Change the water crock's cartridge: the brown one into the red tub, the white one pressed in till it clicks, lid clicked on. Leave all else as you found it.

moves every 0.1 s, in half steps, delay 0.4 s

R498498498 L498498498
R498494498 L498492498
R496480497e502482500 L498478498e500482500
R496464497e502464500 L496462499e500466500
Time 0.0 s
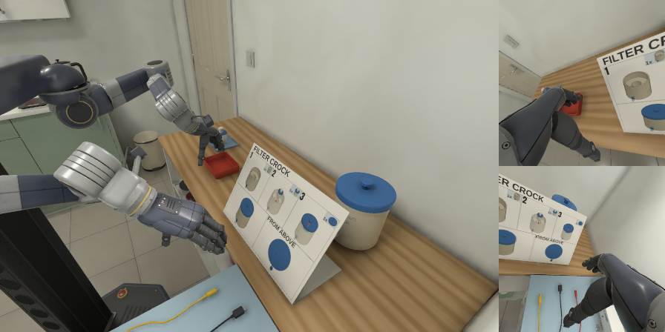C533 R467599335505600505600495501096t515488623i521606624m504606625r487607622l472604602e396592375 L463606433502600496448498415096t515512623i521394624m504394625r487393622l472396602e415549481

R496452499e502456498 L496452499e500458500
R496452499e502456498 L496452497e502458498
R498458498e500458498 L498458498e502458498
R498472498e496468499 L498472498e502466498
R498490498
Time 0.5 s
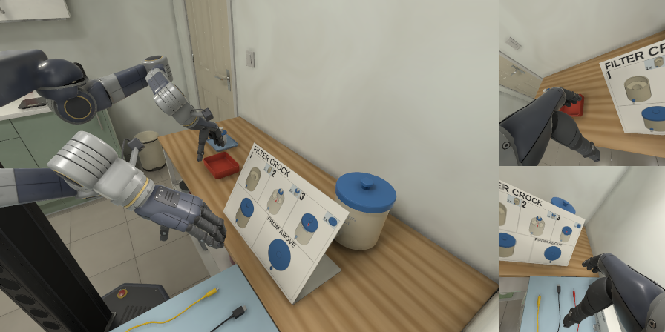C533 R467592335505600505600495501096t515488623i521606624m504606625r487607622l472604602e397585375 L463599433502600496448498415096t515512623i521394624m504394625r487393622l472396602e415542482

hold
hold
hold
hold
B501501500
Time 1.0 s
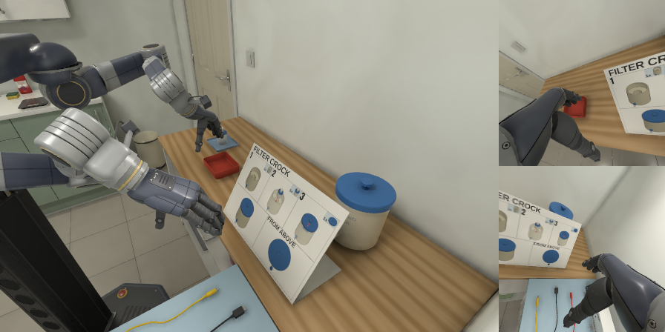C533 R467586335505600505600495501096t515488623i521606624m504606625r487607622l472604602e396579375 L463593433502600496448498415096t515512623i521394624m504394625r487393622l472396602e415536482

B508505499
B519511498
B531517496
B540523495
B546527494
B548528494
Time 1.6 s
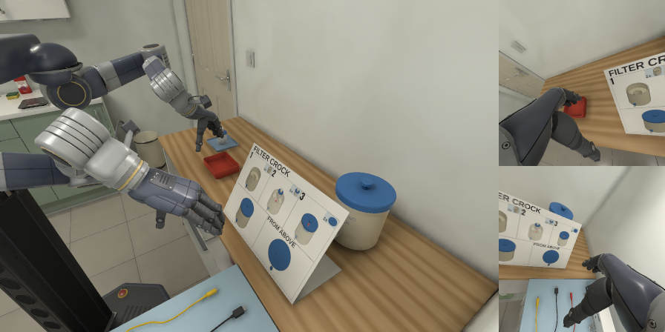C533 R468585336506600505600494501096t515488623i521606624m504606625r487607622l472604602e400579377 L465592434502600497448498415096t515512623i521394624m504394625r487393622l472396602e419535483

B547527494
B544525494
B537522495
B528516497
B517510498
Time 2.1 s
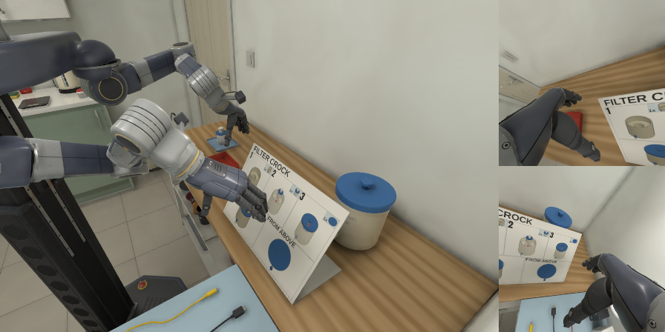C533 R494586346505600505600495499096t515488623i521606624m504606625r487607622l472604602e426579388 L492593444501600496446497416096t515512623i521394624m504394625r487393622l472396602e447536494

hold
hold
hold
hold
hold
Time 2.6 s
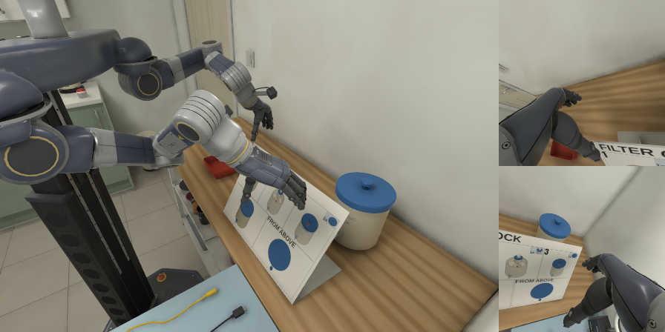C533 R510586352505600505600495497096t515488623i521606624m504606625r487607622l472604602e439579394 L510593450501600496445497417096t515512623i521394624m504394625r487393622l472396602e462535500

hold
hold
hold
hold
hold
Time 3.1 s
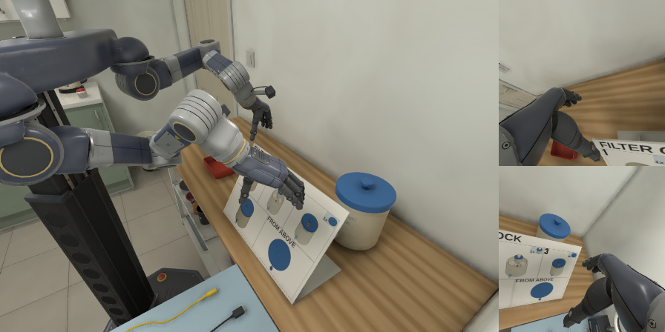C533 R509586351505600505600495497096t515488623i521606624m504606625r487607622l472604602e439579394 L508593449502600496445498417096t515512623i521394624m504394625r487393622l472396602e461535500

hold
Li499500500m500510500r500504501
Li497500500m500534493r500524499l501512505
Li495500500m501555471r501557481l505543504
Li495500500m502548457r502559455l507562480
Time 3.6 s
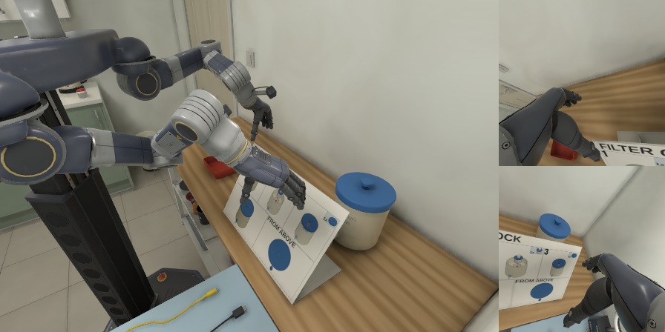C533 R508586351506600505600495497096t515488623i521606624m504606625r487607622l472604602e439579394 L508593449502600496445498417096t515512623i521394624m504394625r487393622l472396602e461535500

Lm502525462r502536451l505549456
Lm501507481r501510469l502520460
Lm500502493l500501478
Lm500500495r501500498l501500494
Lm500500496r501500498l501500498
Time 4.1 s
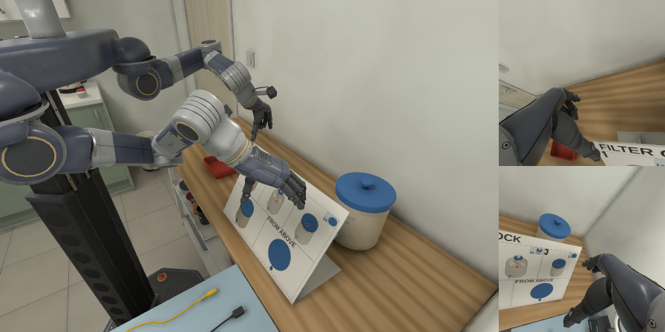C533 R509586351505600505600495497096t515488623i521606624m504606625r487607622l472604602e439579394 L508593449502600496445498417073t515512623i516395624m505453590r489457590l478453595e461535500

Lr500500498l501500498
Lr500500498
Lr500500498l500500498
Rm500499500 Lr500500498
Ri498500500m500488501r500494501l500499500
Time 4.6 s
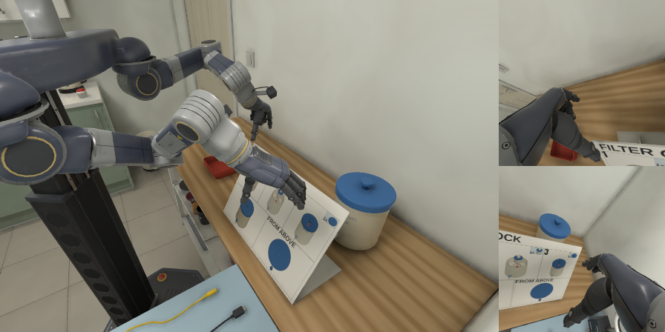C533 R509586351505600505600495497096t515488623i521606624m504606625r487607622l472604602e439579394 L508593450502600496445498417072t515512623i515395624m506456575r490460569l479461562e461535500

Ri496500500m500457488r500467498l502482507
Ri495500500m502442464r502439474l505451500
Rm502458455r502446453l507438474
Ri498500500m502482466r504471452l505458454
Rr502494474l503487462
Rm500498493r500499492l501500483
Rr500500495l501500494
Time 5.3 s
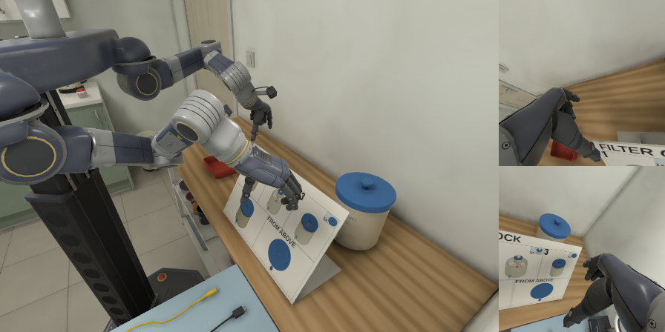C533 R509586351505600505600495497076t515488623i517605624m505552601r487554607l474567608e439579394 L508593450502600496445498417072t515512623i515395624m506456575r490460567l479462560e461535500

Rl500500496
Rr500500498l500500498
Rr500500499l500500499
hold
hold
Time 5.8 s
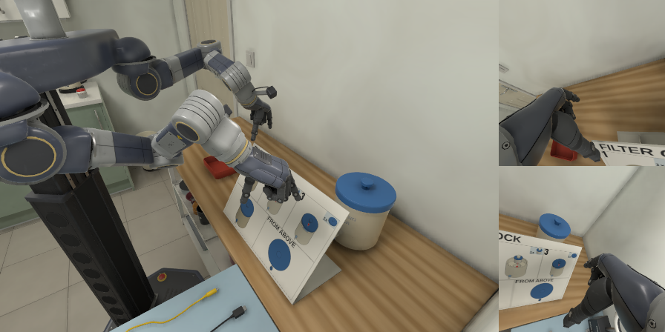C533 R509586351505600505600495497072t515488623i515606624m506543575r490540568l479539561e439579394 L508593450502600496445498417072t515512623i515395624m506456575r490460567l479462560e461535500

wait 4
E500501
E505514
E514541
E524570
E529586
E527579
E518552
hold
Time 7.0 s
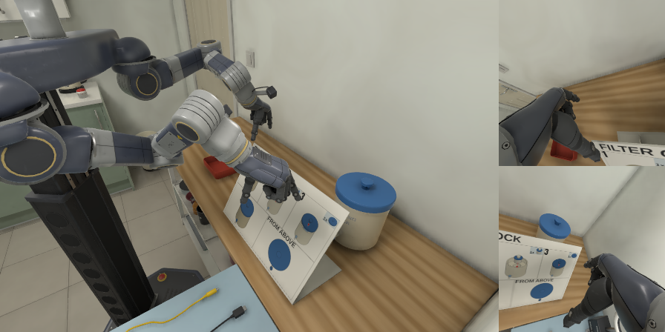C533 R509586351505600505600495497072t515488623i515606624m506543575r490540566l479539560e439579394 L508593450502600496445498417072t515512623i515395624m506456575r490460567l479462560e461535500

hold
hold
hold
hold
hold
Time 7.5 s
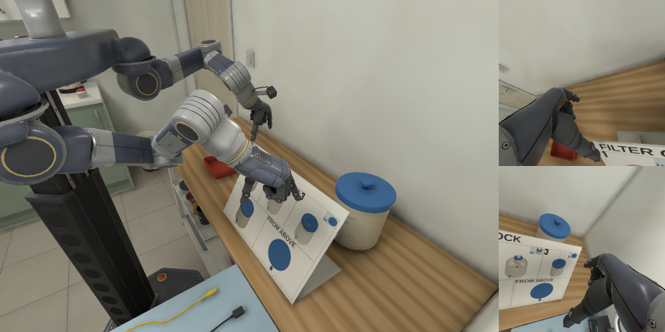C533 R509586351505600505600495497072t515488623i515606624m506543575r490540566l479539560e439579394 L508593450502600496445498417072t515512623i515395624m506456575r490460567l479462560e461535500

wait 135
R500498500t500501500i500499500 L501498498t500499500i500502501
R516498509507506498500t500509502i500492502 L520500498496500492500t500491502i500510502
R535496522514514496500t500510503i500491503m500500499 L540500498490502484500t500493502i500512503r500499499l500499499
R554494534520520492500t500526503i500475504m500500497r500501498l500500498 L559500500485502481500t500478504i501527502m500500497r500500497l500499498
R567492545524524491500t500504501i500495501m501500500r500501500l501500500 L573502501485500476500t500495501i500502501m500500499r500500499l500499500e493516508
R574492549528528490500t500517501i500482501m500500499r500501498l500500499 L578502500483500474500t501480501i501516500m500500498r500500498l500500499
R577494548529528488500t501532496i502468495m500500497r500500497l500500498e501476511 L578500498484502472500t500509498i500489498m500500502r500500501l500500501
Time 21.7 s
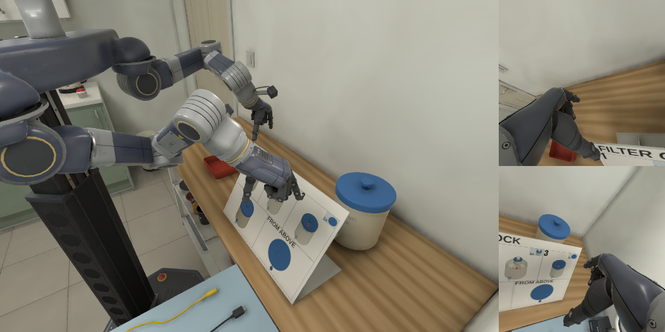C533 R511585353507599508600494494064t515493624i515601625m506543575r490540566l479539560e439578395 L512593449505600494445498417063t515507624i515401626m506456575r490460567l479461560e461537500

R579496549529528488500t503546491i504455490l501500497 L578500498482502471500t500503499i500496499m500500501
R579500547529528488500t500487498i499513498m500500502r500500502l500500502 L576502499482502471500t500483498i501515498m500500499r500499499l501500499
R581508541526530490500t499467500i498536501m500500502r500500502l500500502 L576502499482502471500t499500500i500501500m501500500r500499500l501500500e501534498
R583514535526528490500t498462501i497539502m500500502r500500502 L578502498482502471500t501485499i501515499m500500498r500500498l500500498e504530495
R585520530526526490500m500500501r500500501l500500501 L578504498484500472500t500516498i499482498m500500502r500500501l500500501
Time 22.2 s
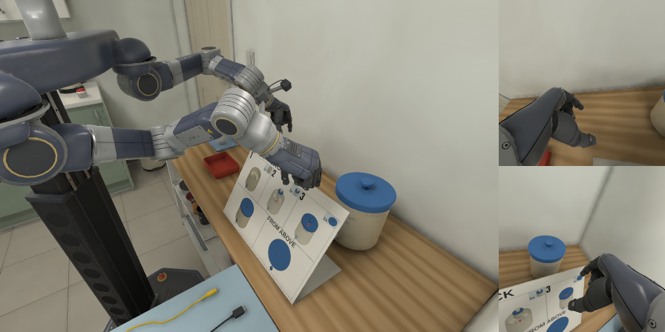C533 R532584367519594529594491468011t515527626i516564626m506543571r490541563l479539557e440572397 L534593449527594479443498418045t515495626i516413627m506456573r490460565l478461559e460544502

R585528523526526490500t500492500 L574504499483500474500
R584534521525526489500m500500501 L562502497486502479500i499484499r500500502
R581536522522524490500e536492474 L545500498490502484500e507522490
R566544523517518493500 L521498499495500490500i500499500e507510492
R548550526510510495500 L503498497e503502497
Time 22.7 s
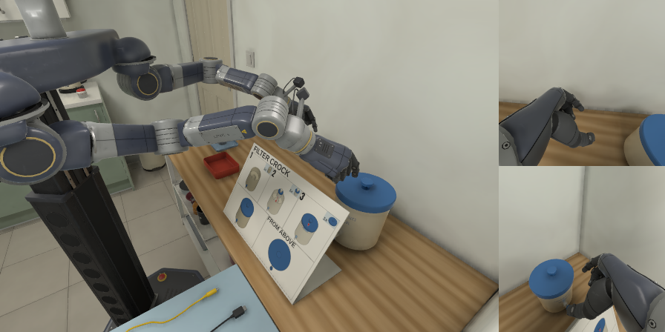C533 R556587378536582545582495444054t514500624i515594626m506543573r490540566l479539559e446569395 L557594449549580464442499419041t515492625i516415626m506457573r490460565l479461559e460554500

R531548522505506497500 Le503502497
R518538514
R506520506
hold
hold
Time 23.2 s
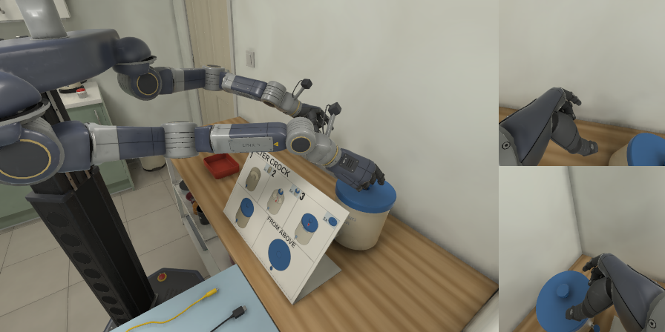C533 R575599386547572550573500431056t515498625i515595626m506543574r490540566l478539560e454569388 L565594449556572459441500419056t515502624i515405625m506456575r490460566l479460560e461556499

R497498497
hold
hold
hold
hold
hold
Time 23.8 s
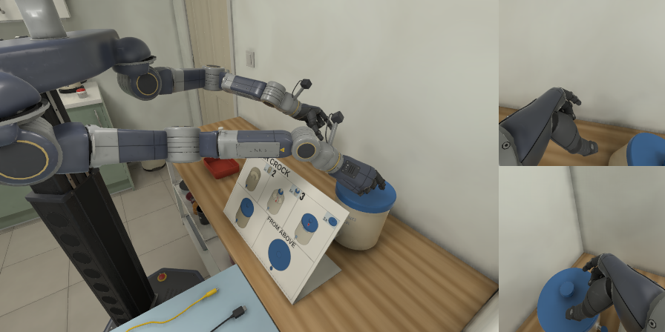C533 R577603388548572550572500430056t515498625i515595626m506543574r490540566l478539560e454570386 L565594448556572459441500419056t515502624i515405625m506456575r490460566l479460560e461557499

R495496496 L497496497
hold
R495498496 L497496497
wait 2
R509512511t500501500i500498500
R521526526t500510500i500489500
R521530526i500489500
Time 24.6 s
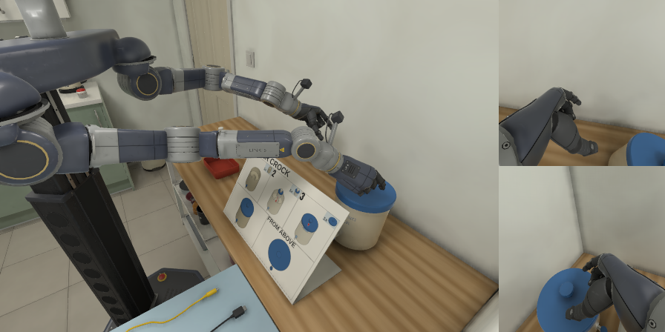C533 R577603387548572550572500430056t515498625i515595626m506543574r490540566l478539560e454570386 L565594448556572459441500419056t515502624i515405625m506456575r490460566l479460560e461556499

R517526520t500509500i500490500
R516524516t500509500i500489500
R512520514t500509500i500489500
R504512508t500508500i500488500
Rt500509500i500487500
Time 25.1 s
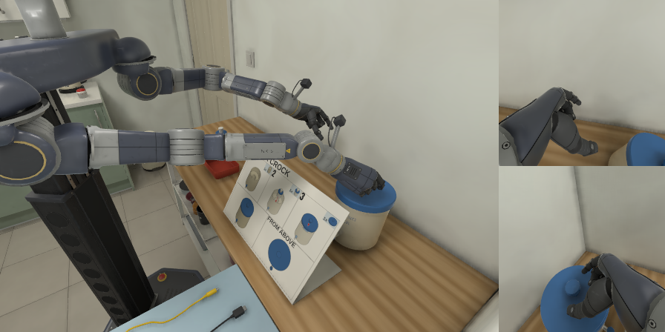C533 R582608392548572550572500431042t515507625i515584626m506543574r490540566l478539560e459570381 L565594448556572459441500419056t515502624i515405625m506456575r490460566l479460560e461556499

Rt500509500i501486500
Rt500511499i500493499
Rt500513499i500499499
Rt501508498i502487497
Rt503525492i506468488m500500498r500500498l501500498
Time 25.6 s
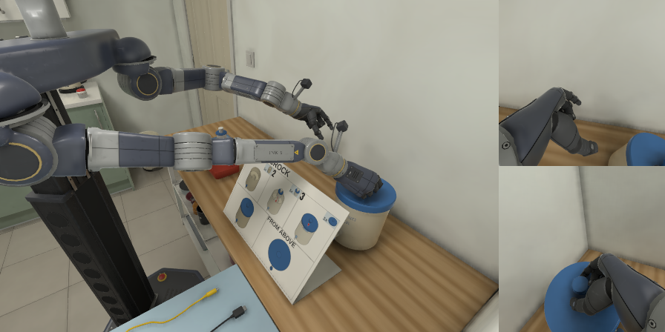C533 R585612395548572550572500430021t515519625i515567626m506543574r490540566l478539560e462570376 L565594448556572459441500419056t515502624i515405625m506456575r490460566l479460560e461556499

Rt505539481i510453474m500500497r500500497
Rt506545477i511451469m500500497l501500497
Rt506545476i511453470m500500497r500500497l501500497
Rt506544477i511454471m500500497r500500497 L494496498
Rt506542478m500500497r500500497l500500498
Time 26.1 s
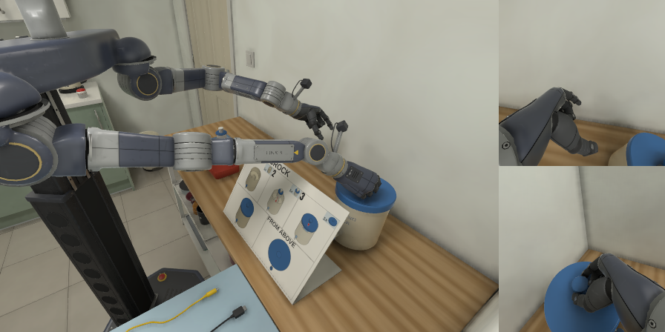C533 R585613395548572550572500430012t515527624i515564626m506543573r490540565l479539559e462570376 L565594448556572459441500419056t515502624i515405625m506456575r490460566l479460560e461556499

Rt506541479m500500497r500500497l500500498
hold
R496490492m500500497r500501497l500501498
R496476494
R496456494m500500497l500501498
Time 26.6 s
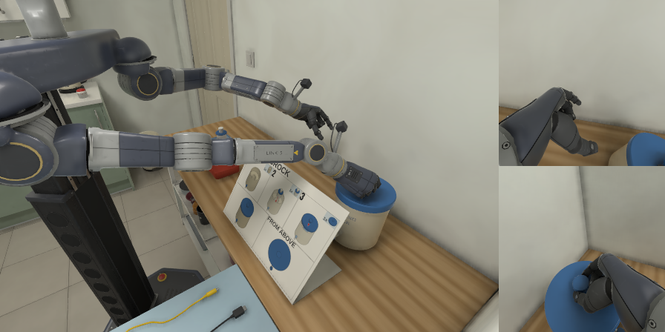C533 R584613396548572550572500430009t515530623i515565625m506544568r491540560l479539554e462570376 L565594448556572459441500419056t515502624i515405625m506456575r490460566l479460560e461556499

R493442496i511452472m500501498r499501499
R495434490 L497498495
R501442458500504500500 L506500481504506501500
R504460423500512500500r500501499l500501499e509484497 L515502461509512505500
R507478399500516500500e513490487 L522502440513520506500
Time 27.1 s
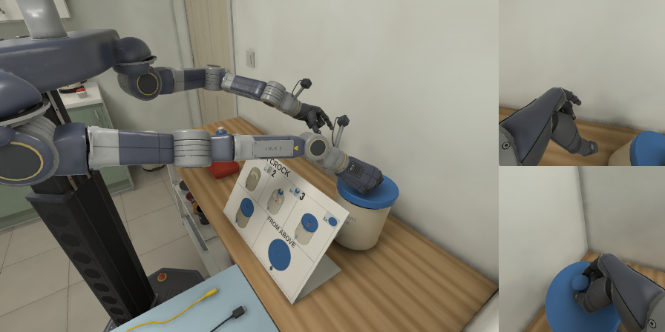C533 R584605395548572550572500430009t515530623i515565625m507544564r490541557l479540552e461568379 L565594448556572459441500419056t515502624i515405625m506456575r490460566l479460560e461556499

R508492389500516500500e516498476 L525502424516524509500
R509498387500516500500e521502467 L526504418518526510500
R508498391500516500500e522500463 L529504417518528510500
R507498393500518500500e524498459 L528502421518528510500
R507496399500516500500e522496457 L528502421518526508500
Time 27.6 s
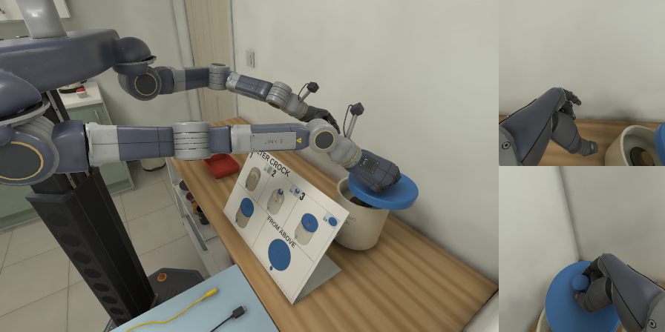C533 R587596375553572545564500423009t515530623i515565625m506544563r490542556l478541551e463564378 L570595436546578459430504428056t515502624i515405625m506456575r490460566l479460560e469553492

R506496418500512500500e519496460 L528504419518526508500
R503496440500510500500 L529504417518528510500
R500498468 L529504417518528510500
L526510420516526509500
R496496501499500497500 L518532438513520506500
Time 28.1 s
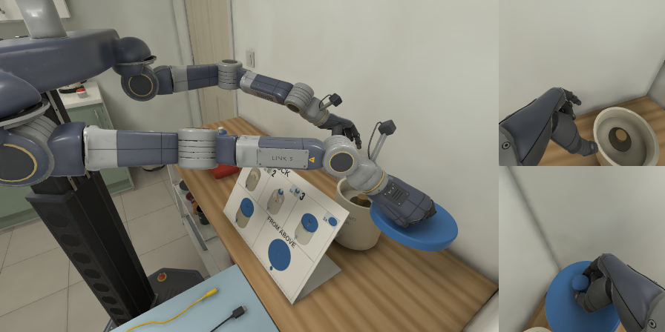C533 R590596347559572537552500415009t515530623i515565625m506544563r490542556l478541551e468564369 L578597414528589464414507450056t515502624i515405625m506456575r490460566l479460560e482548473

L510554461510512503500
R496498501500500500500 L504556482
R496498501 L499546496e500520475
L497524503
hold
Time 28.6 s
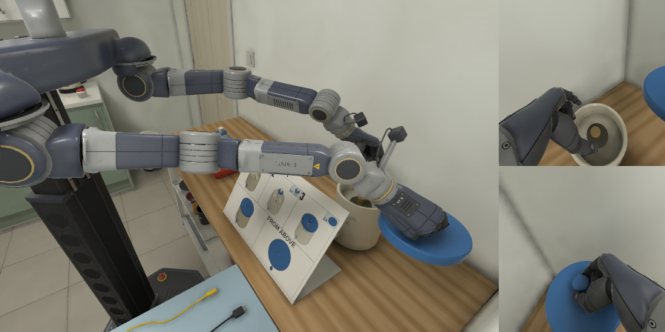C533 R591596343560572535550500414009t515530623i515565625m506544563r490542556l478541551e469564367 L584605396514595472405505470056t515502624i515405625m506456575r490460566l479460560e487552450

L496498501
hold
L496498499500502500500
hold
hold
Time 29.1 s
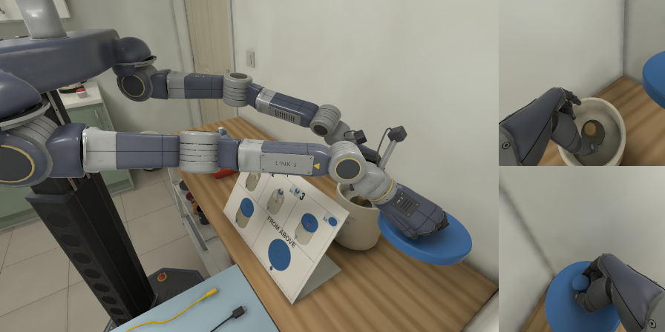C533 R591596343560572535550500414009t515530623i515565625m506544563r490542556l478541551e469564367 L584612396514595472405505470056t515502624i515405625m506456575r490460566l479460560e487554448

hold
hold
R494496500 L493498502
hold
hold
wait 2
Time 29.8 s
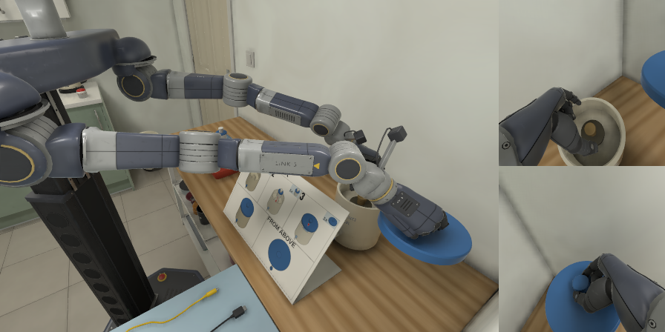C533 R591596343560572535550500414009t515530623i515565625m506544563r490542556l478541551e469564367 L584612396513595472405505471056t515502624i515405625m506456575r490460566l479460560e487554448

L496514499t500490500i500509500
L496532499t500487500i500512500
L496538499t500487500i500512500
L496534501500498500500t500488500i500512500
L496530501t500489500i500512500
L496530501t500490500i500512500
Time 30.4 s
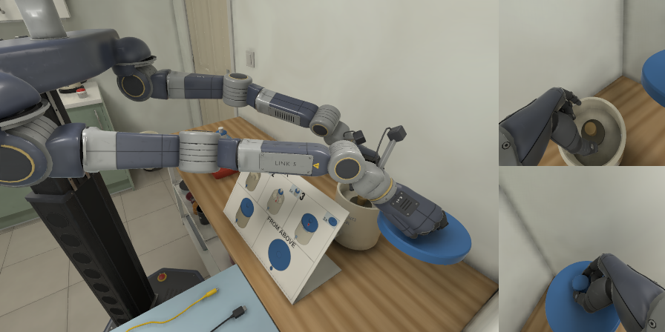C533 R591596343560572535550500414009t515530623i515565625m506544563r490542556l478541551e469564367 L584614396513595472404505471048t515497624i515410625m506456575r490460566l479460560e487556447

L496526501t500492500i500512500
L494522500t500491500i501512500
L496512501t500491500i500508500
Lt500498500i500503499
Lt501484495i503519493m500500498r500500498l500500499
